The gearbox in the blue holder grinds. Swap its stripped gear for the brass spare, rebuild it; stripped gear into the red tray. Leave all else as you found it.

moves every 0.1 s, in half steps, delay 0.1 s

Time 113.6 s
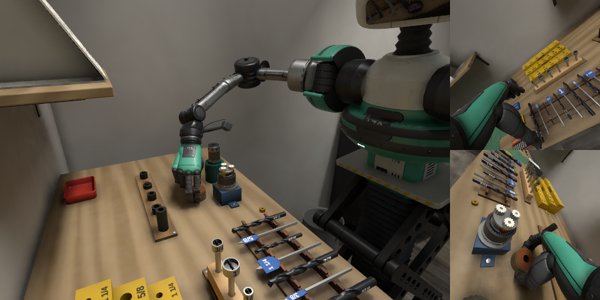C521 R472592407500600500493500400043t515518624i524576625m507575625r490543556l478542551e516520498 L558534294499600501590500544096t515512623i521394624m504394625r487393622l472396602e663507294

Rt500499500i500501500m500501500
Rt500499500i500502500m500502500
Rt500498500i500502500m500502500
R500502500t500497500i500503500m500503500
R500486500t500491500i500509500m500509500r500500503l501498502
R500466500t499491500i500509500m500510500r500499504l501497503
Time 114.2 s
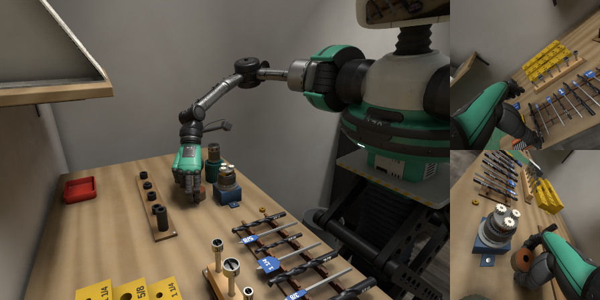C521 R472592408500600500494500400048t515515624i524578626m507577625r490543556l478542551e516520498 L558534294499600501590500544096t515512623i521394624m504394625r487393622l472396602e663507294

R500438500500498500500t500495500i500505500m500506500r500497504l500498505
R502422502t499500500i500499500m500501500r500498505
R502412500t500502500m500498500r500499505l500500503
R502414500500502500500t500504500m500497500r500500505l501500504e504474504
R508418499500510498500t500505500i500496500m500495500
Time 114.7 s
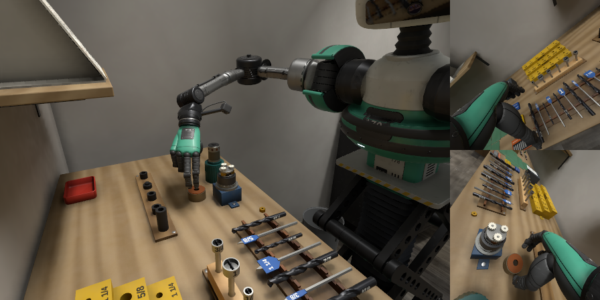C521 R472577408499600500495500400062t515508624i524585626m507585625r490540563l478539557e518517500 L558534294499600501590500544096t515512623i521394624m504394625r487393622l472396602e663507294

R520428498500520498500t500503500i500499500m500499500
R546446497502536500500t501513499i499494499m499494499r500501498l500500499
R570468495502548500500t500501500i500499500m500499500r499500500l500501500
R584488492500554500500t501512499i500493500m500493499r500500499l500500499
R580502492500552498500t499495500i500501500m500501500r500500501l500500501
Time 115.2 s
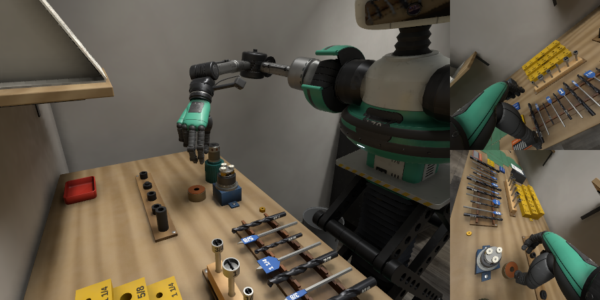C521 R480561407500600500472500404046t516518624i523580625m506579625r490540565l479539559e523513505 L558534294499600501590500544096t515512623i521394624m504394625r487393622l472396602e663507294

R558512494500542498500i500501500
R534518495500530500500
R516514497500516500500t500497500
hold
hold
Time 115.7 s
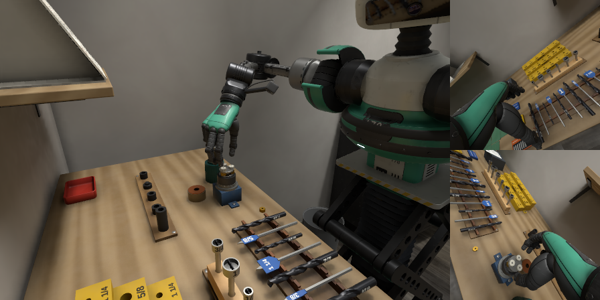C521 R493564405499600500444500417051t515514624i524580626m506580625r490540566l478539560e527515509 L558534294499600501590500544096t515512623i521394624m504394625r487393622l472396602e663507294

hold
R500512500
R500524500500496498500
R500530502
R500530502
R500524500
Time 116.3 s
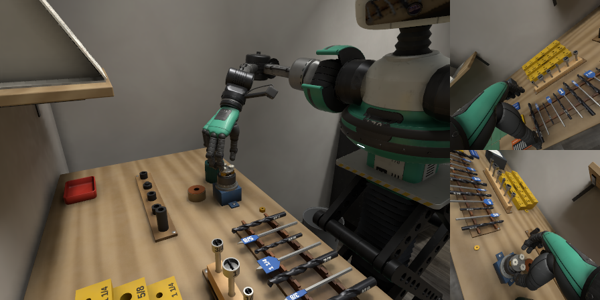C521 R493567405501600500445500417051t515514624i524580626m506580625r490540566l478539560e526516508 L558534294499600501590500544096t515512623i521394624m504394625r487393622l472396602e663507294

R502518500
R500508500
hold
hold
Rt500503500i500497500m500498500
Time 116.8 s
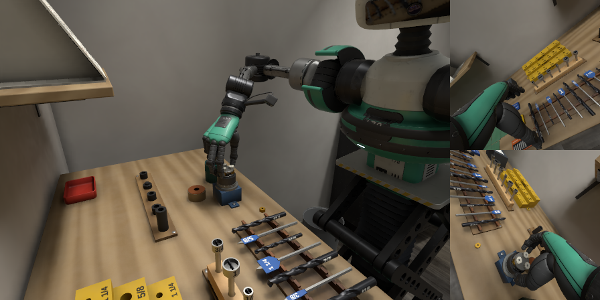C521 R493571406500600500445500417051t515514624i524580626m506580625r490540566l478539560e526517508 L558534294499600501590500544096t515512623i521394624m504394625r487393622l472396602e663507294

Rt500509500i500491500m500492500
Rt500512500i500488500m500489500
Rt500507501i500493500
Rt500503500i500499500m500499500r500500499l500500499
Rt501507498i499497499m500500499r500500497l501500497
Rt501504499i500498499m500501500
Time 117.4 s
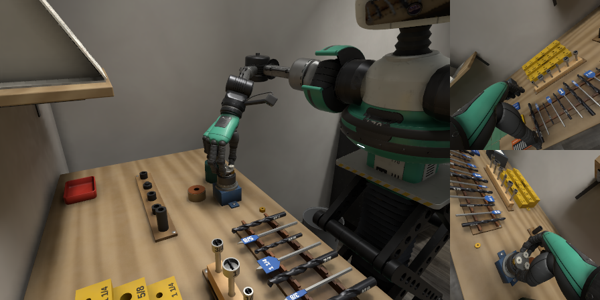C521 R493571405500600500445500417035t515521625i524571626m506571625r490540566l478539560e526517508 L558534294499600501590500544096t515512623i521394624m504394625r487393622l472396602e663507294

Rt501506499i500495499m500497500r500500497l501500497
Rr500500497l500500498
Rt500506499l500500498
Rr500501498l500501498
hold
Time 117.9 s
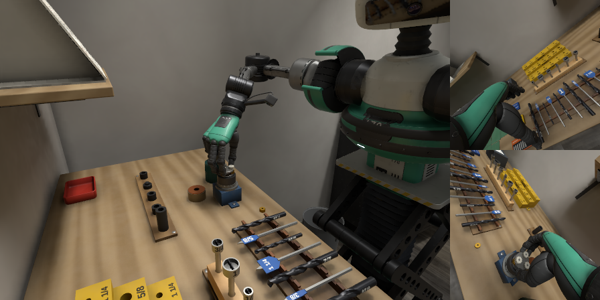C521 R493571406500600500445500417033t515523624i524571625m506571625r490540561l479539555e526517508 L558534294499600501590500544096t515512623i521394624m504394625r487393622l472396602e663507294

R500496500
R500490500t501506499r499501498l500501499
R500482500
R500478500
R500468500e504488500
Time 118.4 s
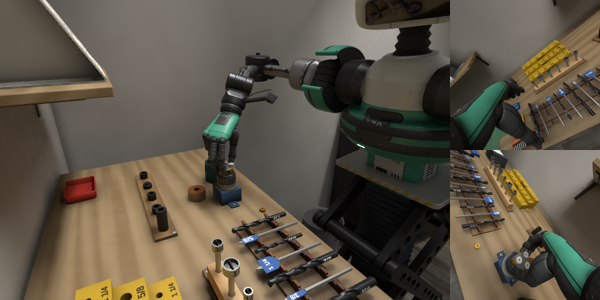C521 R493569405500600500445500417033t515523624i524571625m506571625r490542559l478541553e526516508 L558534294499600501590500544096t515512623i521394624m504394625r487393622l472396602e663507294

R500456500e504484498
R500450500
R500456500
R500466500
R500484500
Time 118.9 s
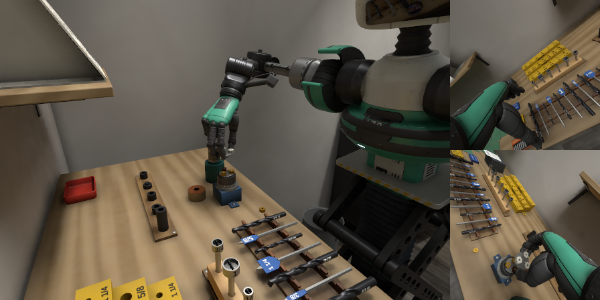C521 R493559405500600500445500417033t515523624i524571625m506571625r490542558l478541553e527514508 L558534294499600501590500544096t515512623i521394624m504394625r487393622l472396602e663507294

Rt501508499i499495499m500497499
Ri499494499r500501499l500500499
Rt501509498r500501498
R498498500m500496499l500500498
R490494501
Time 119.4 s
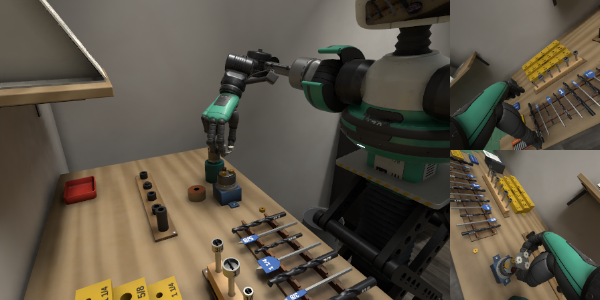C521 R493558405500600500445500417033t515523624i524571626m506571625r490542557l478541552e527513508 L558534294499600501590500544096t515512623i521394624m504394625r487393622l472396602e663507294

R478492500r500501499
R458498497
R440506497
R425514496t501507499i499495499m500497499
R417520496t501508499
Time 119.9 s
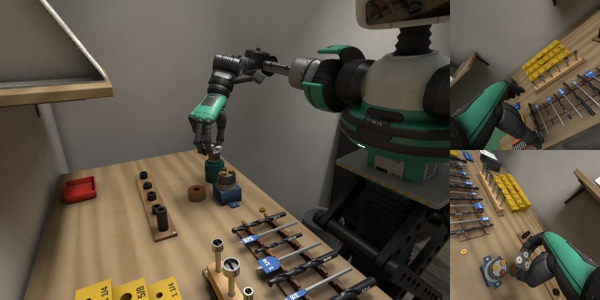C521 R484558405501600500445500417033t515523624i524571626m506570625r490543556l478541551e525512506 L558534294499600501590500544096t515512623i521394624m504394625r487393622l472396602e663507294

R415524496t501509499i499494499e476490470
R417528496e476490470
R419528496
R419532496
R419534496
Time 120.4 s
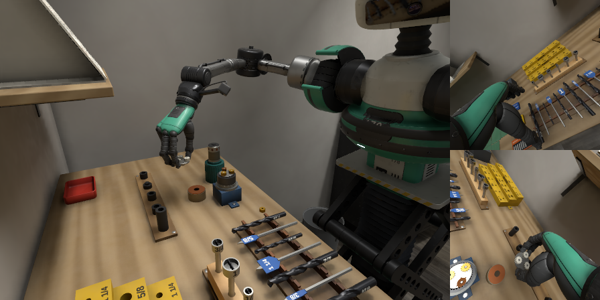C521 R463565404501600500445501416033t515523625i524571626m506570625r490543556l478541551e518510498 L558534294499600501590500544096t515512623i521394624m504394625r487393622l472396602e663507294

R421536496
R430538497
R438536499
R456532499
R474524500e491506483
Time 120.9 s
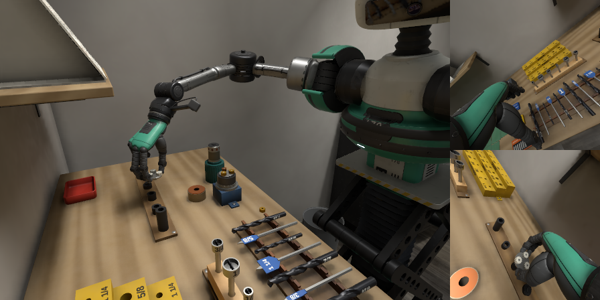C521 R445574403501600500445501416033t515523625i524571626m506570625r490543556l478541551e511513488 L558534294499600501590500544096t515512623i521394624m504394625r487393622l472396602e663507294

R490514499e497496492
Rt500506498i499496499m500498499e500496498
Rr500499501l501500501
R500498500500500502500
Rt500507499r500499502l501500502
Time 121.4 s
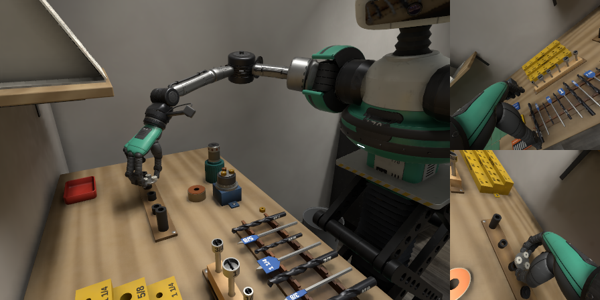C521 R442577403500600500445500417033t515522624i523571625m506570625r490543557l478541551e510514485 L558534294499600501590500544096t515512623i521394624m504394625r487393622l472396602e663507294

hold
R500506502
R498516506
R499528508
R496534506
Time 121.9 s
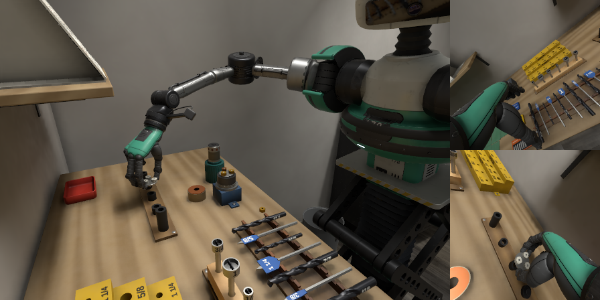C521 R442579404500600500445500416033t515522624i523571625m506570625r490542558l479541553e510515485 L558534294499600501590500544096t515512623i521394624m504394625r487393622l472396602e663507294

R498532502
R500524500
R502516500
R502516500
R500512500
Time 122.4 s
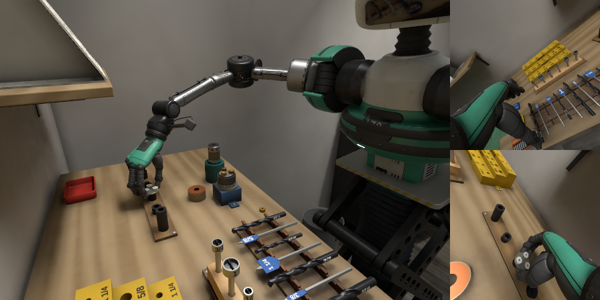C521 R442586404500600500445500416033t515522624i523571625m506570625r490542558l479541553e509517485 L558534294499600501590500544096t515512623i521394624m504394625r487393622l472396602e663507294

hold
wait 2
Rt500503500i500498500m500499500
R500500500500498500500t501500500i500499500m500499500
R500500500500500500500t500499500i500501500m500501500
Rt500499500i500502500m500502500
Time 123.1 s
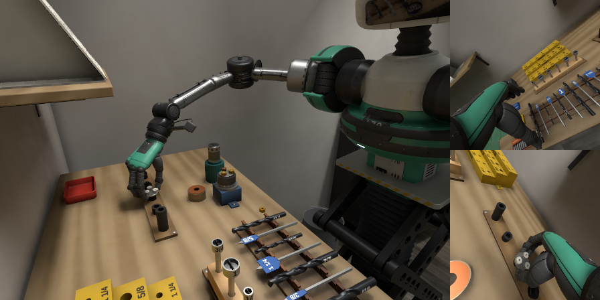C521 R442587404500600500446500416035t515521624i524571626m506571625r490542558l479541553e509518485 L558534294499600501590500544096t515512623i521394624m504394625r487393622l472396602e663507294

Rt500498500i500503500m500503500
R500496500500498500500t500497500i500503500m500503500
R500480500t500493500i500507500m500507500r500500502l500499502
R500464500m500507500l500498503
R500452500l500499502
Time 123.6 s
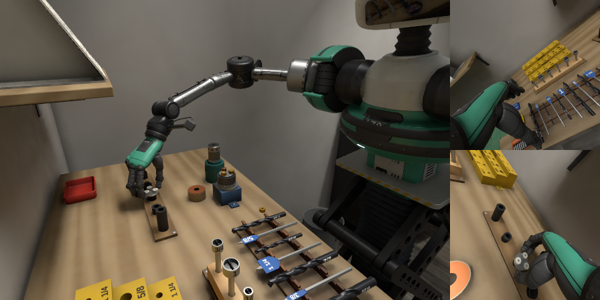C521 R442585404500600500446500416046t515516624i524577626m506577625r490542560l478540554e509518485 L558534294499600501590500544096t515512623i521394624m504394625r487393622l472396602e663507294

R502454502r500500502l500500502e504482506
R502470502e502484502
Rr500500502l500500502
R500502500r500500502
Rr500500502l501500502
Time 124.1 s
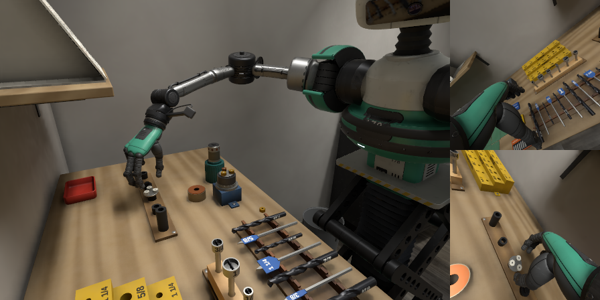C521 R442577404500600500446500416052t515513624i524580626m506580625r490542562l478540557e510515486 L558535294499600501590500544096t515512623i521394624m504394625r487393622l472396602e663507294

hold
Rt500499500i500502500m500499500
Rt500494501i498508501m499490497
Rt500485501i495517501m499471479r500499501
Rt500479499i494521498m500466460
Rt501482498i494516497m500477457l500499501
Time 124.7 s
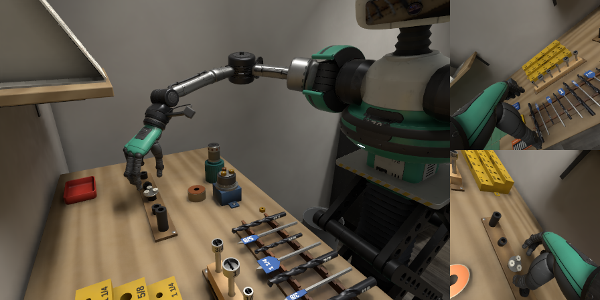C521 R442577404500600500446500416057t515506625i522590627m506566618r490542564l479540559e510515486 L558534294499600501590500544096t515512623i521394624m504394625r487393622l472396602e663507294

Rt500489498m501493476r500499501
Ri498503499m501499489
Rm500500496
Rm500500497
R506492502500502500500t500506501i499495501
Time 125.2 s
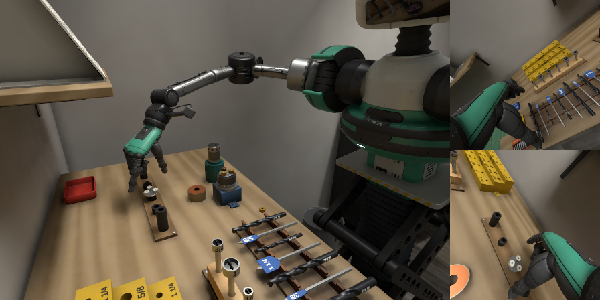C521 R442577404500600500446500416071t515488623i515606624m506544576r490540566l478539560e510515486 L558534294499600501590500544096t515512623i521394624m504394625r487393622l472396602e663507294

R518480503500508500500t500512502i499489502
R534470503500514500500t500514500i500487501
R550470504500516500500t500512496i500487495
R559472506500518500500t500510490i500489490
R563474507500518498500t501512484i501489483
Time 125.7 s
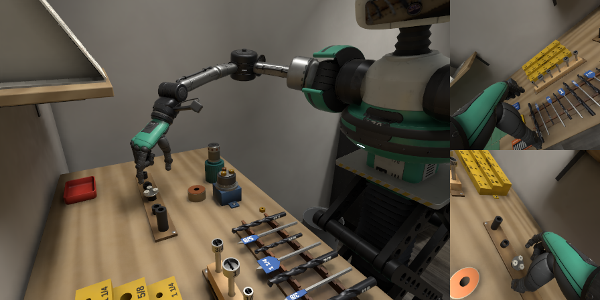C521 R448573405500600500439500421048t515504623i515590624m506544575r490540566l478539560e513512491 L558534294499600501590500544096t515512623i521394624m504394625r487393622l472396602e663507294

R565478507500520498500t501510486i501490487
R565480505500520500500t501511492i502490493
R565480505500520500500t501510497i501490499e522494526
R565482505500518498500t501511499i501489500e520494523
R565484505502518498500t501509500i501495500
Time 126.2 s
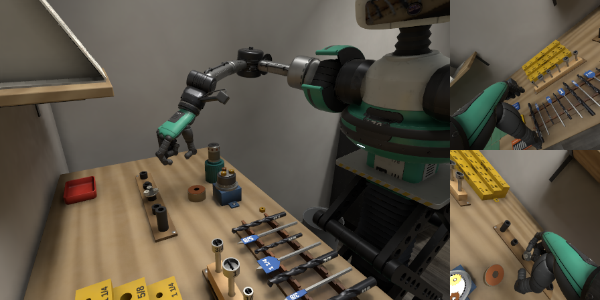C521 R464567406499600500427499432022t517521607i517572608m506544575r490540566l478539560e519511499 L558534294500600501590500544096t515512623i521394624m504394625r487393622l472396602e663507294

R567486507502518498500t500503500i500499499
R567486507500520500500t499495499i500498499m500500499r500500499l500500499
R567488507500520500500t500495499i500498500m500500499r500500501l501500500
R567494505502518498500t500502500m500500501
R565500505502518498500t501503500m500500501r500500501
